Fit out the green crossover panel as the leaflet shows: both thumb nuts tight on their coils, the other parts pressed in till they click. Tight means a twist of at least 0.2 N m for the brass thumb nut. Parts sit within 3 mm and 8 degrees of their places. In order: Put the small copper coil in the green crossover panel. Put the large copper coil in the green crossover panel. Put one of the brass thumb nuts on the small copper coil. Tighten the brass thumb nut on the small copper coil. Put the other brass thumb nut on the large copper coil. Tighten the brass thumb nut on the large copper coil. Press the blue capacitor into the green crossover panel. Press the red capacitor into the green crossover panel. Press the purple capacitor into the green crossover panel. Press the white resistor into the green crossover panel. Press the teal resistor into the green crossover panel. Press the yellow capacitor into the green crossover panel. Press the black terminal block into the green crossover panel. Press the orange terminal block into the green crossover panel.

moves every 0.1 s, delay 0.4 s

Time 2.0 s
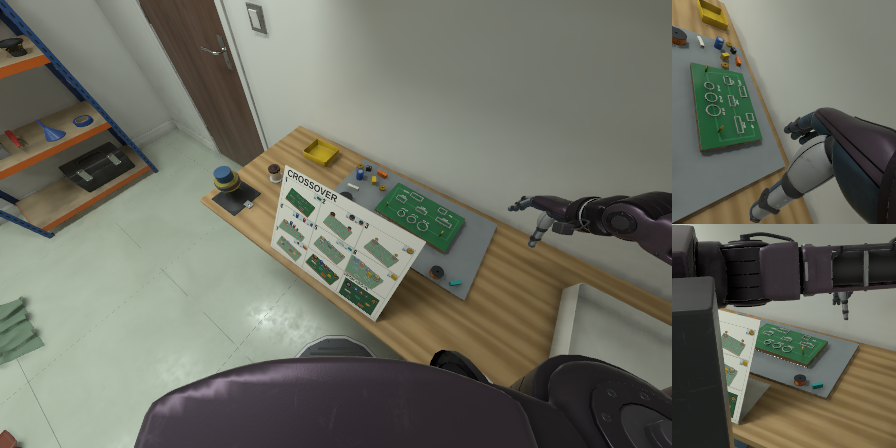C558 R613617320500600500500500600081t513490603i518589604m503590605r489590602l476588586e618552233

B505488518
hold
hold
hold
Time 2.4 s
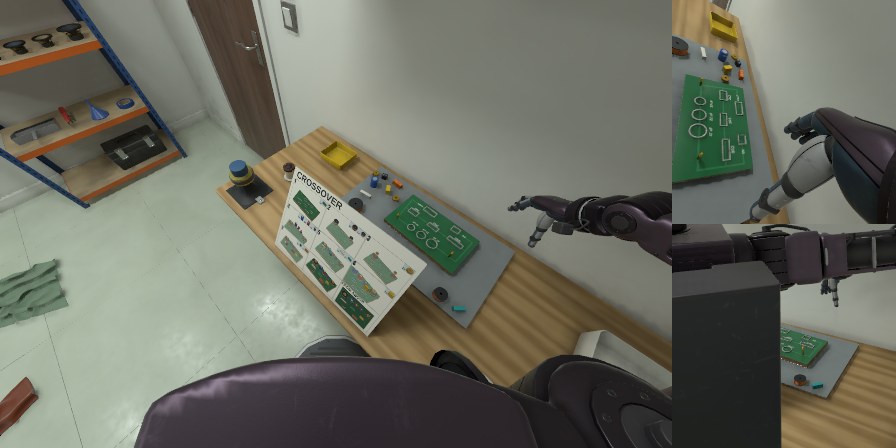C558 R612617320500600500500500600081t513490603i518589604m503590605r489590602l476588586e618552233

hold
hold
hold
hold
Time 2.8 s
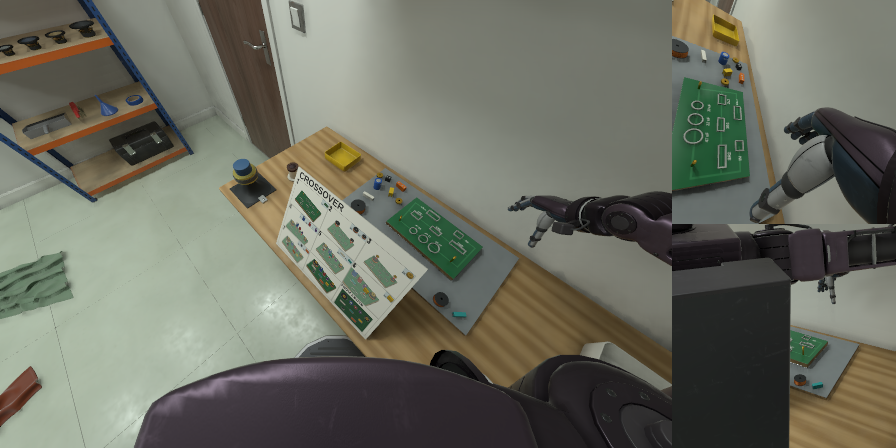C558 R613617320500600500500500600081t513490603i518589604m503590605r489590602l476588586e619552233

hold
hold
Rr500499500
Ri501500500m501500500r500483501l501493503
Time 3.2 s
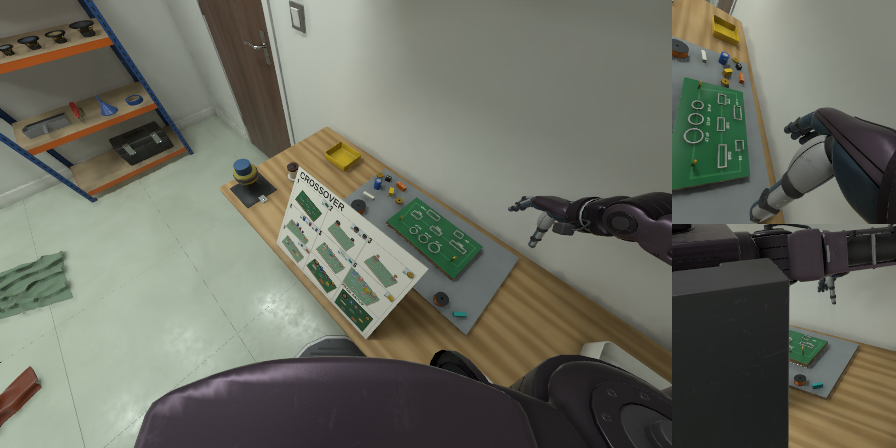C558 R613617320500600500500500600081t513490603i518589604m503590605r489590602l476588586e618552233

Ri502500500r501456489l503469505
Rm502500500r502446464l506449489
Rr502462455l505453465
Rr501485464l503475460
Rl501494475
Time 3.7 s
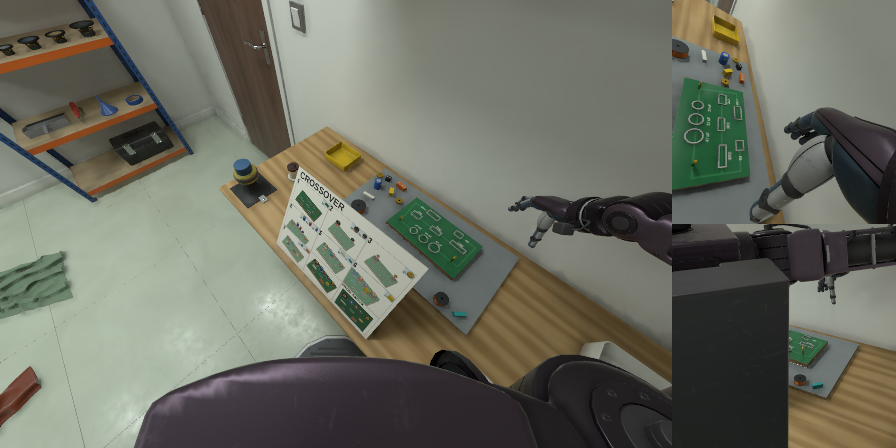C558 R613617320500600500500500600081t513490603i518589604m504590605r489581603l477584588e619552233

Rr500500496
Rr500500499l501500498
R495503501499500500500r500501499
R485509505498500502500
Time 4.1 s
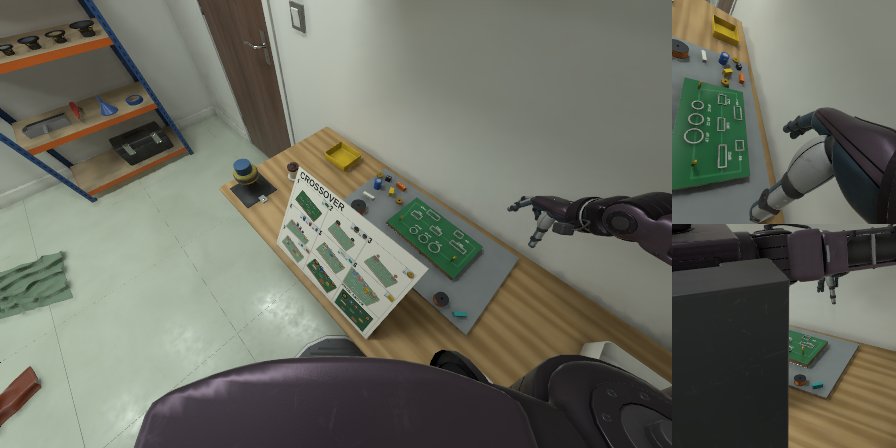C558 R613617320500600500500500600081t513490603i520589604m505590605r491533559l482532555e619552233

R470517509496501503500l500500499
R456523514494501504500
R444527517494501503500l500500499
R436526519494502502500e494514547
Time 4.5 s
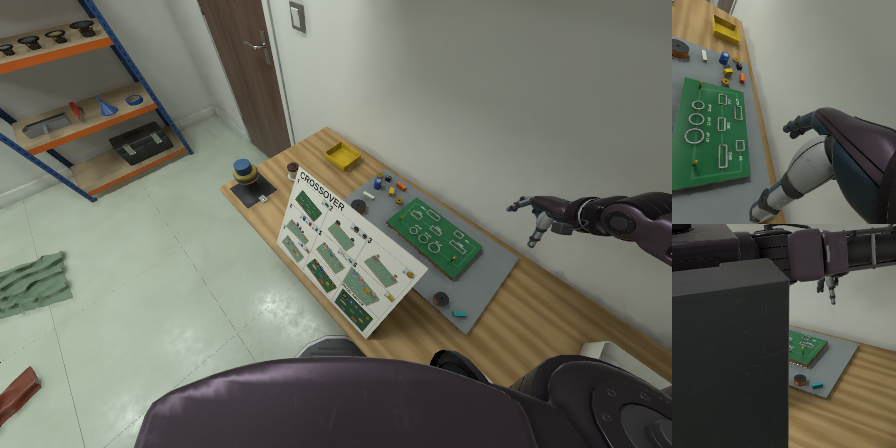C558 R611618320499600499500501600081t513489603i520589604m505590605r491534556l482532551e619552235

R434521519496502500500e490507553
R437514519500502498500e486497555
R443508517503502496500e483494552
R450503515505502496500e482489547
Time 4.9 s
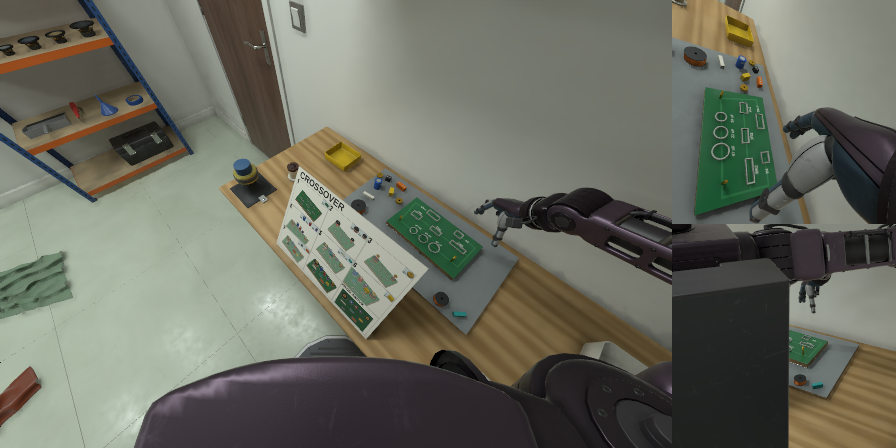C558 R591628326494599491502509600081t513489603i520589604m505590605r491534556l482532550e617558248

R461499512506501497500e483490537
R472497509507501498500
R482497505505501499500e491492518
R490498502503500500500e494493509
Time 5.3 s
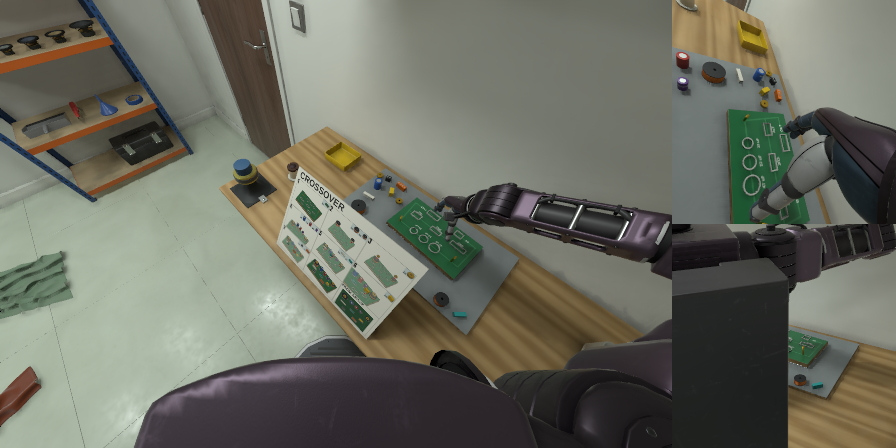C558 R570632333498600493504507600081t513489603i520589604m505590605r491534556l482532550e611556269

Re497494503
hold
hold
hold
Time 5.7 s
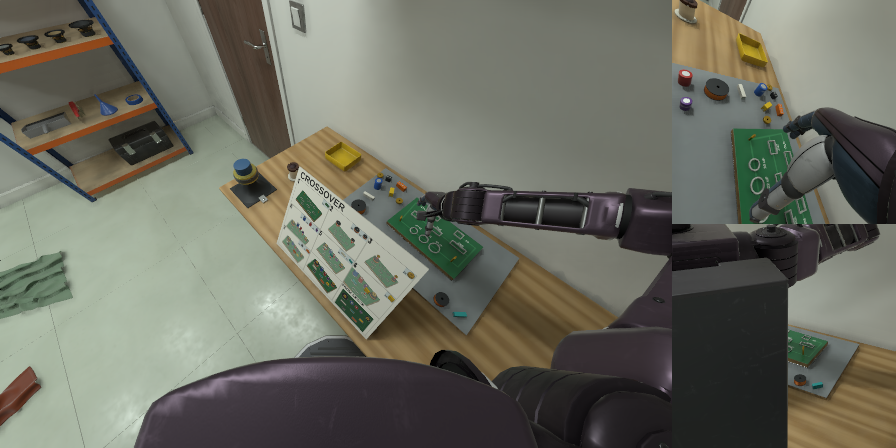C558 R562631336500600500505500600081t513489603i520589604m505590605r491534556l482532550e607553277

R499499499
hold
R498499499
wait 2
R500500499t500501500i500499500m500499500
R507505497t500512501i500485501m500488500
R517511494e509510484
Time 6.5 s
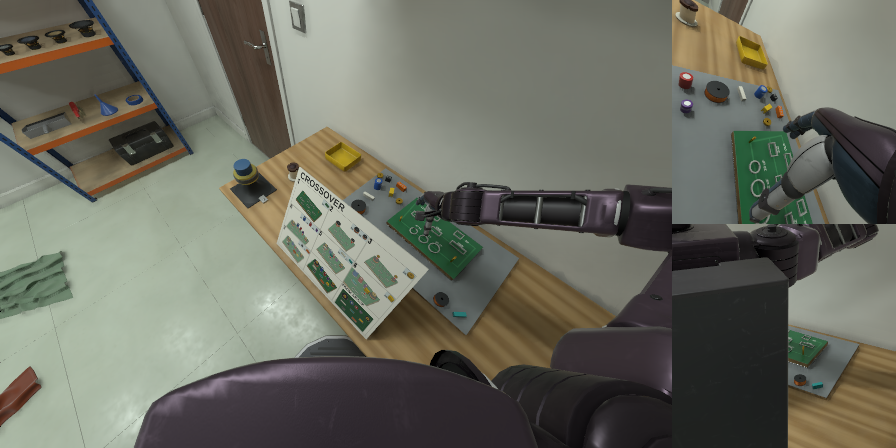C558 R562631336500600500505500600081t513489603i520589604m505590605r491534556l482532550e607553277

R529515486t500514501i500487501m500488500e515517470
R537516477t500505500i500496500m500495500e519516459
R537516465t500505500i500498500m500495500e519512452
R531518456t500504500m500499500
R521519449t500513500i500495500m500495500r500500498l500501498
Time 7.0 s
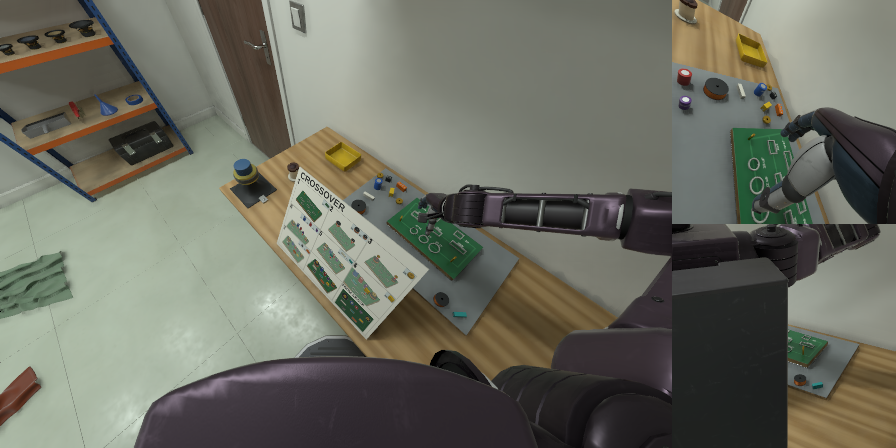C558 R566633334500600500505500600065t513500604i520576605m505579605r491534556l482532550e610555271

R512520445t500504500i500499500m500498500r500500499l500500499
R503522444500499500500t500498500i500501500r500499500l501500500
R497525447i500502500r500500501l500500501
R494528453
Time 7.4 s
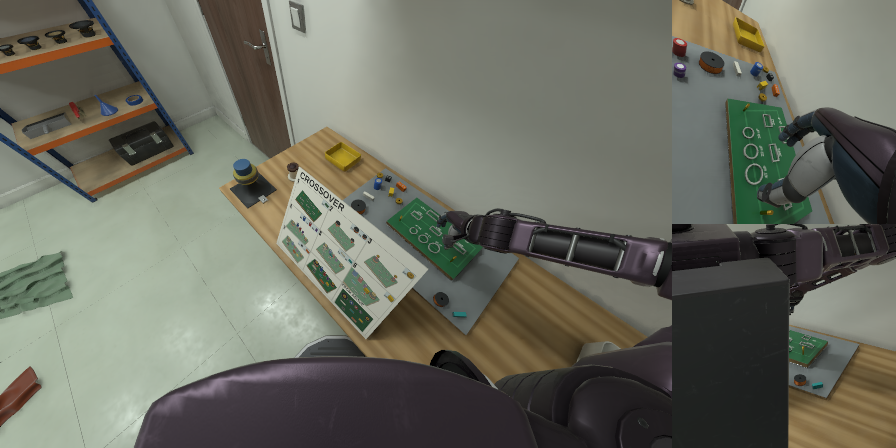C558 R579641321500600500505500600055t513506605i520573605m505574605r491534556l482532550e616559254

R493529462
R494528474
R495524486
R497514496
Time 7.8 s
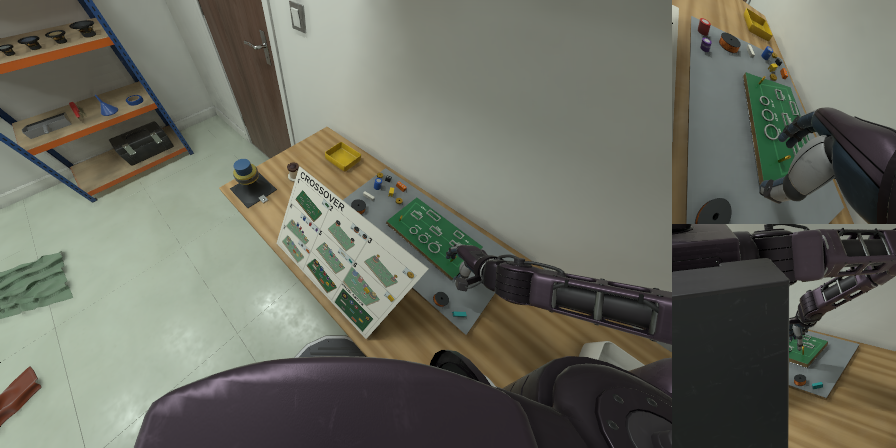C558 R581649300500600501504499600053t513507605i520572606m505572605r491534555l482533550e618560244

hold
hold
hold
R500500500
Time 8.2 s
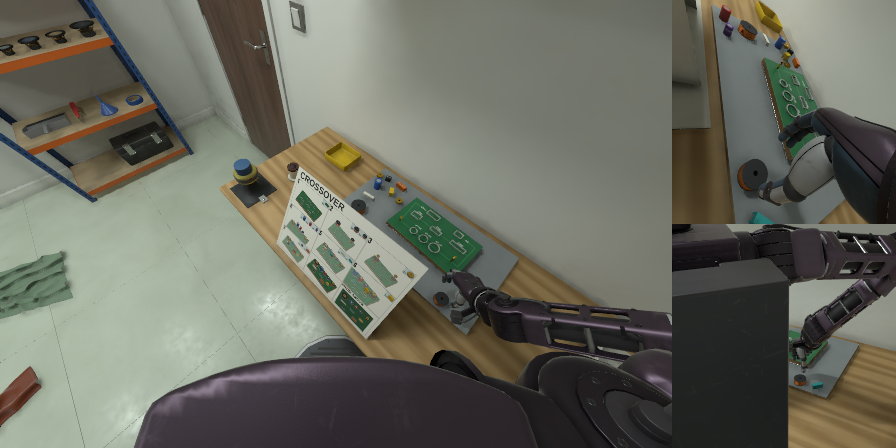C558 R579659291500600500504500600054t513506605i520572606m505572605r491534555l482533550e617565248

R500501500
R500509500
R500517500e497511507
R500524499
R500526499
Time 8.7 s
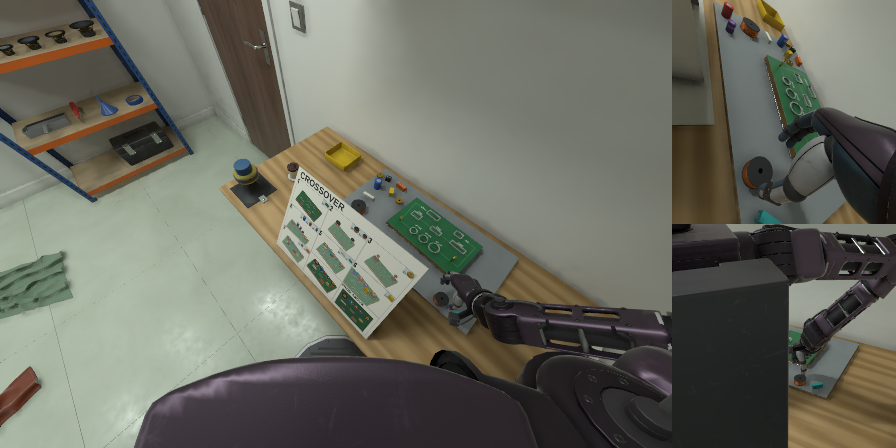C558 R579660291500600500504500600054t513506605i520572606m505572605r491534555l482533550e617565248

R500523500
R499517500
R499510500
hold
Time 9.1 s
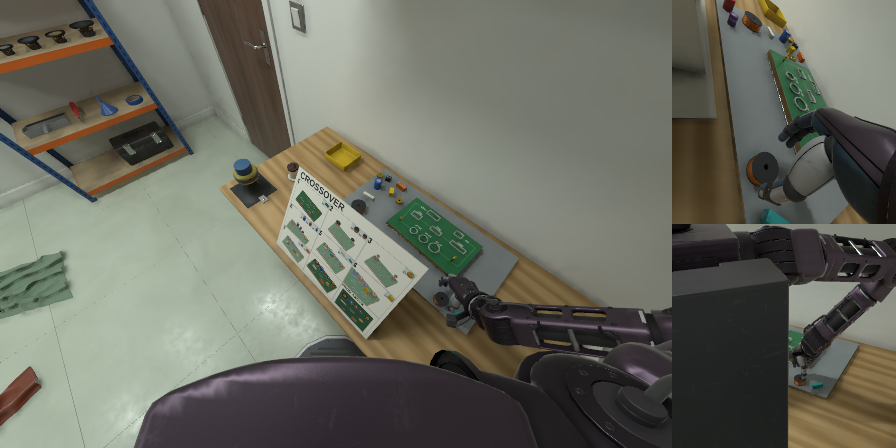C558 R579667290500600500504500600054t513506605i520572606m505572605r491534555l482533550e615570252

hold
hold
Rt500505500i500496500m500495500
hold
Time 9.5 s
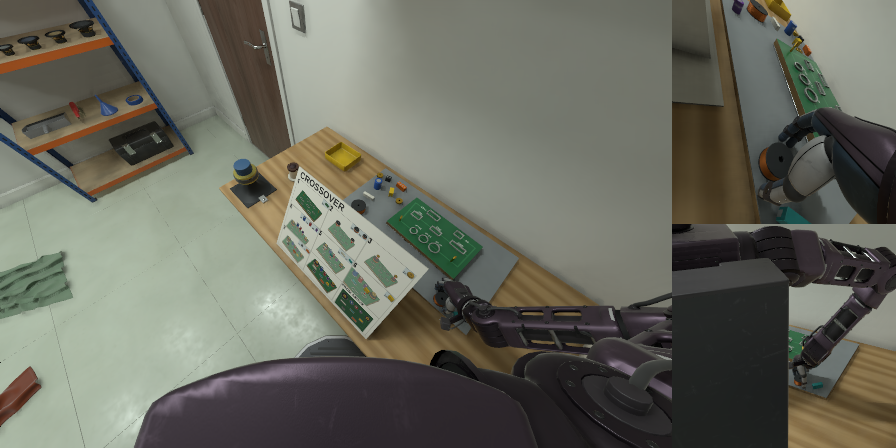C558 R579673291500600500504500600054t513506605i520572606m505572605r491534555l482533550e614573254

Ri500496500m500495500
Rt500504500i500496500m500495500
Rt500504500i500495500m500495500
Rt500504500i500495500m500495500
Rt500504500i500495500m500495500
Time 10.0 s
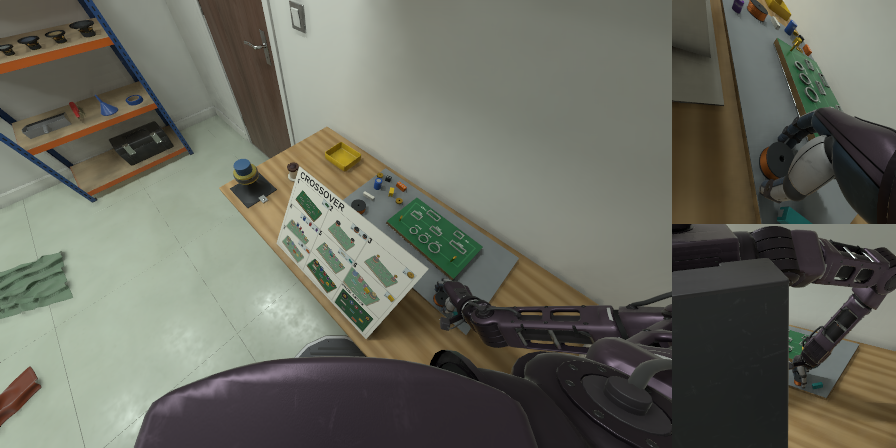C558 R579673291500600500504500600045t513510605i520568606m505568605r491534555l482533550e614573254

Rt500504500i500494500m500500499
Rt500501500i500499500m500499500
Rt500508499i500497499m500496499r500500499l501500499
Rt501515497i499494498m500492498r500500497l501500498
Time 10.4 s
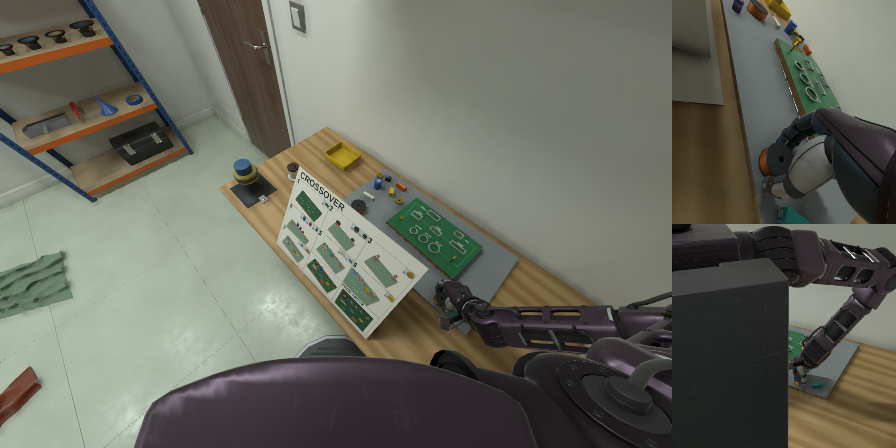C558 R579673291500600500504500600037t513514605i520563606m505563606r491534555l482533550e614573254

Rt501519496i499491498m500491497
R499494501500499500500i499491498l501500498
R498485502t501519495i499490498m500490497r500500498l501500498
R496475509500497500500r500500498
R493468520500494500500t501518496r500500498l500500498
R489467532500489500500
R486470542500486500500r500500498l500500498
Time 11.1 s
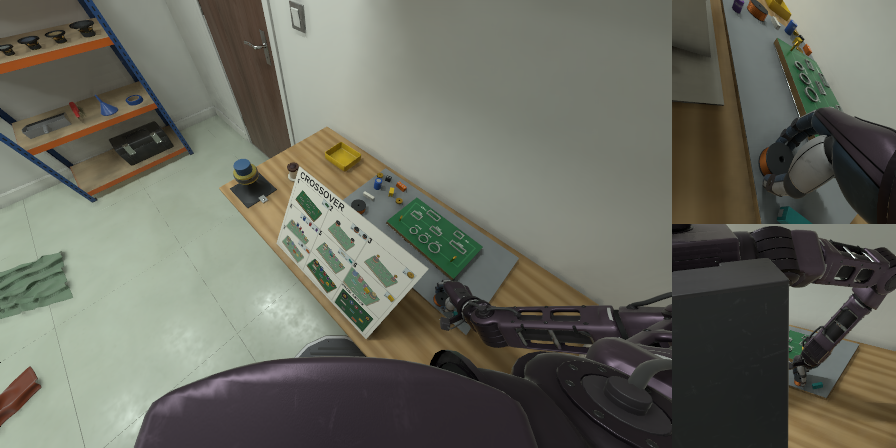C558 R579672291500600500503500600034t513516604i520562605m505562605r492534553l483533548e614572253

R484476549500484500500
R483482552500483500500
R483486554500482500500r500501498l500501499
R482490554500482500500
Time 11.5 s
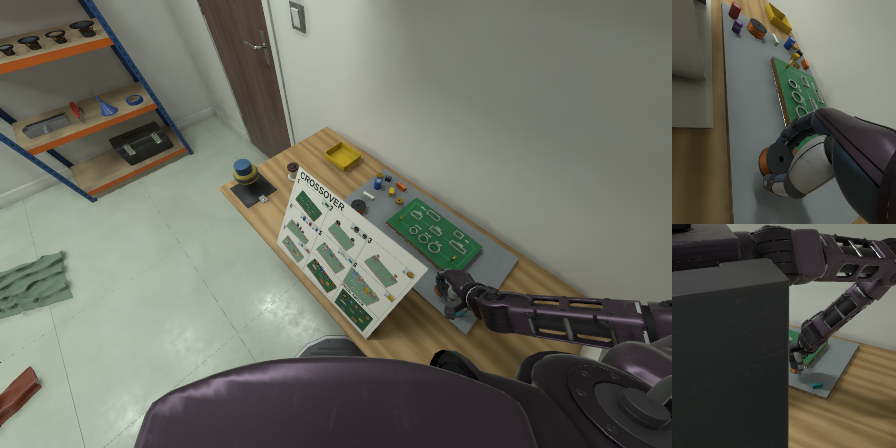C558 R577661299500600500493500600034t513516604i520562605m506562605r492534551l482533546e616566252

R482492555501482500500e479489551
R482495555501482500500e471484558
R483497554500482499500t502519496r500501499l500501499e464482559
R483500554500483499500
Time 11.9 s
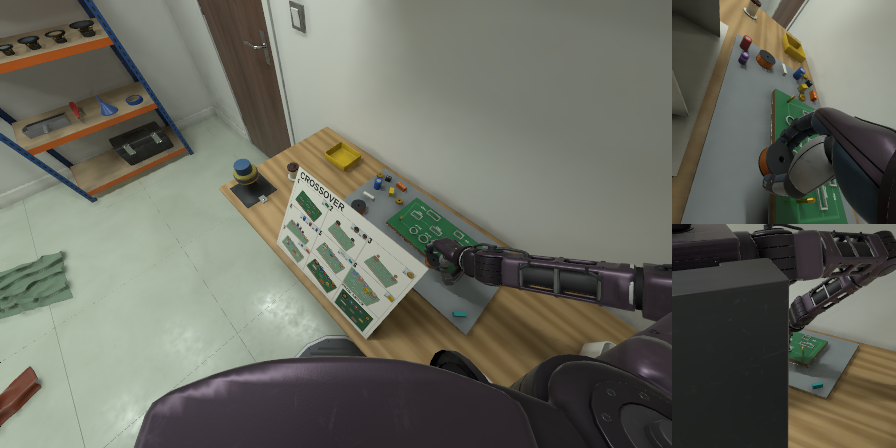C558 R571654319500600499471500596034t513516604i520562605m506562605r492534549l482534544e612564265

R484502553501484500500
R485505548501485500500
R487508536501488500500
R491511522500491499500e478523514
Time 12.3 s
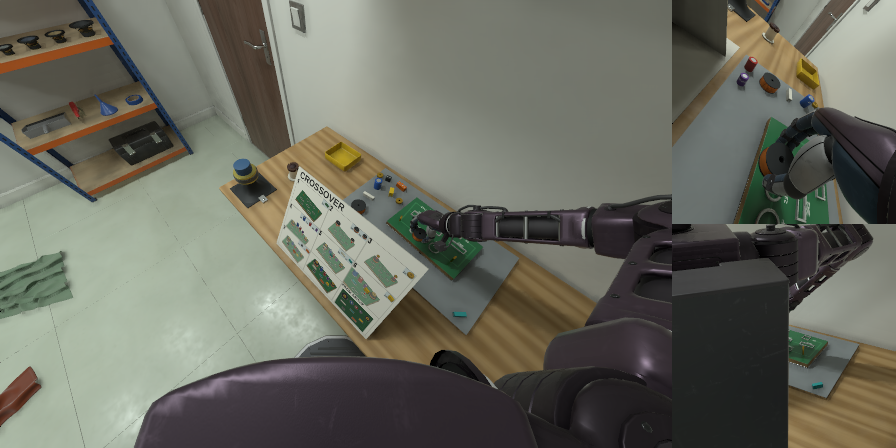C558 R564653339500600499449500586034t513516604i520562605m506562605r492535548l482535543e599558287

R496510511
hold
R498501500
hold
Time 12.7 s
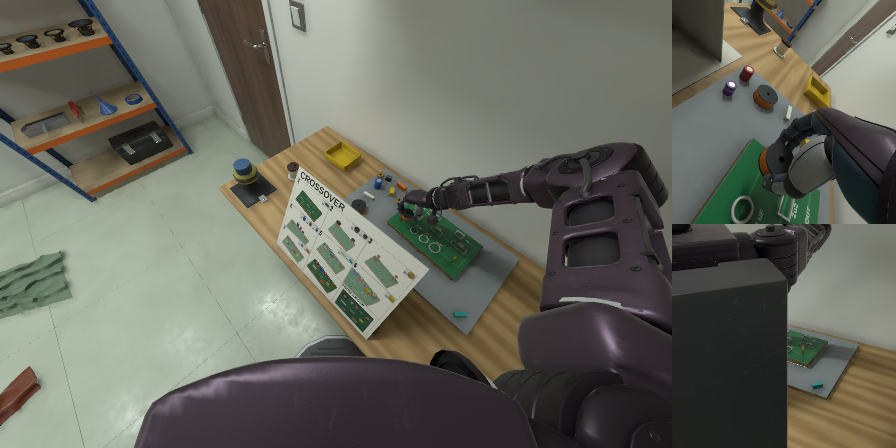C558 R559656356499600500434500575034t513516604i520562605m506562605r492535547l482535543e584561299

hold
R500500499
R500502498
R500506498
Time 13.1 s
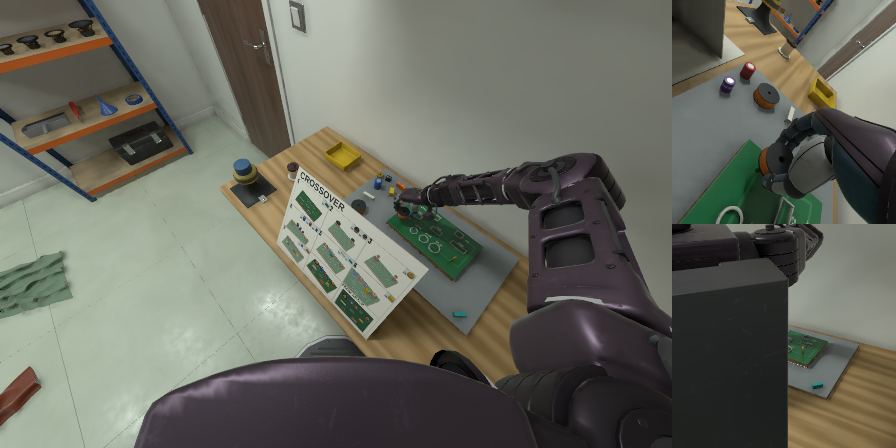C558 R559658359500600500432500573034t513516604i520562605m506562605r492535547l482535543e583564300

R499509498e501513497
R498512499500499500500e499517497
R499514499e498519497
R499515499
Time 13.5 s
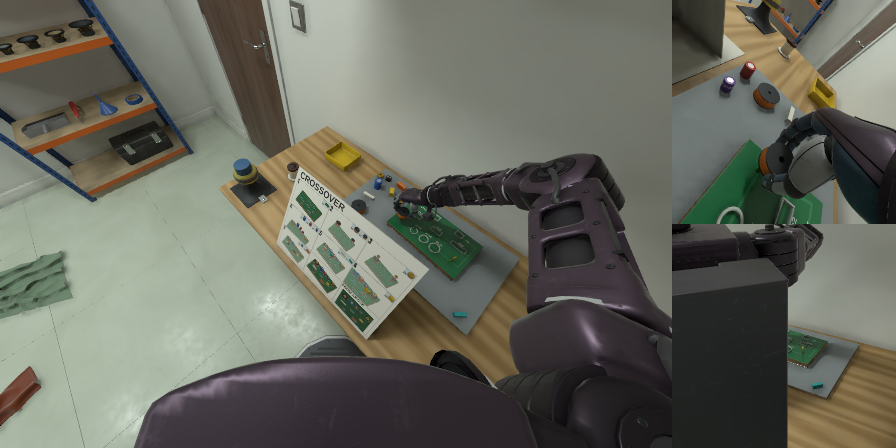C558 R559659359500600500432500573034t513516604i520562605m506562605r492535547l482535543e583566300

R499513498
R499509498
R499507499
R499504499
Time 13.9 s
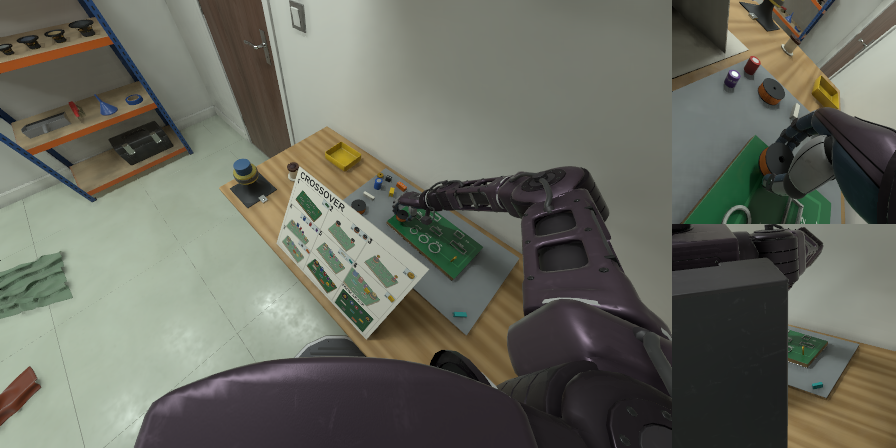C558 R559664359500600500432500573034t513516604i520562605m506562605r492535547l482535543e582572299

hold
hold
Rt501514497i499493499m500493498r500501500
Rt500505500i500498500m500498500r500501500
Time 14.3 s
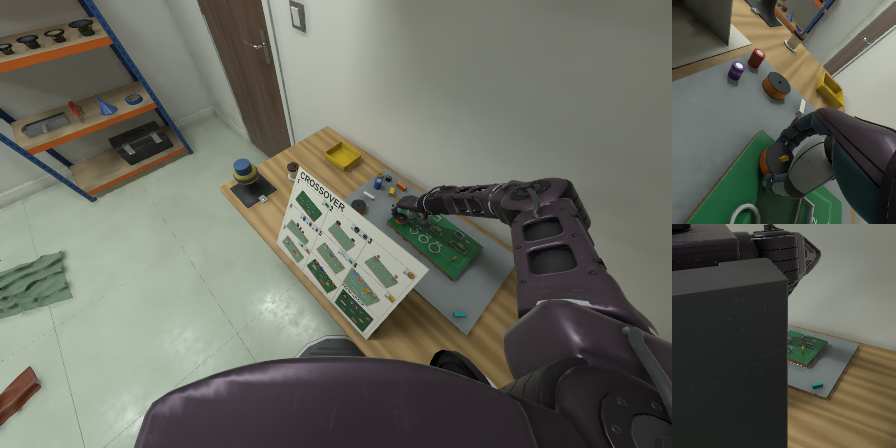C558 R559668358500600500432500573034t513516604i520562605m506562605r492535547l482535543e580576298

Rt500499500i500501500m500501500r500499500
Rt500497500i500503500m500503500r500499500
Rt500495500i500505500m500505500
R499500499t500484500i500517500m500517500r500499503l501498502
Rt500484500i500516500m500517500l500498505
Rt500489500m500512500r500499506l500499503
R499499499l500500502
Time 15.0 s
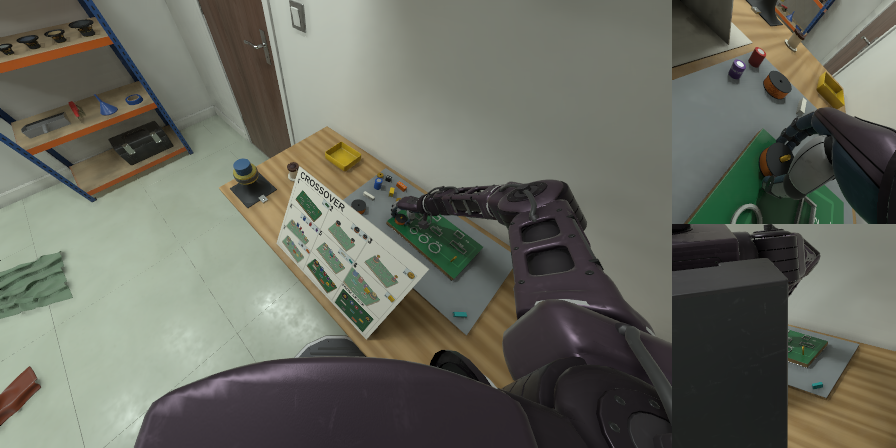C558 R559668358500600500432500573040t513513605i520565605m506565605r492535547l482535543e580576298

Rr500500504l500500501
R499498499
R499491499t500499499r500500502l500500501
R499481499l500500501
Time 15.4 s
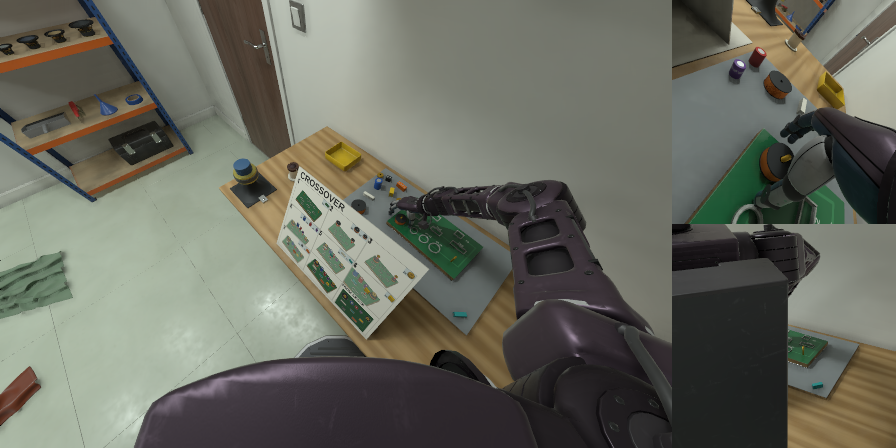C558 R559668359500600500432500573069t513499605i520580605m506580605r492534553l482533547e580576298

R499470499l501500503
R500463499
R500462499
R499467499e510474498
